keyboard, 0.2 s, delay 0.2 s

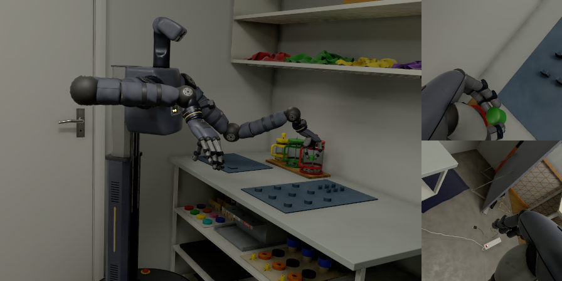R 8 325 1362, 0 100 0, 70 0 -72, 96, tips 15 -12 123, 21 106 124, 4 106 125, -13 107 122, -28 104 102. L 504 436 2045, 1 100 0, -99 1 -15, 19, tips 16 -29 124, 24 -63 125, 6 -64 125, -10 -42 56, -22 -41 51. Base. Camera 565, 1 19 98, 100 -5 0

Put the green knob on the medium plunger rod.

L> a5 r34 w38 q9 x16 index 0 1 0 little 0 -1 0
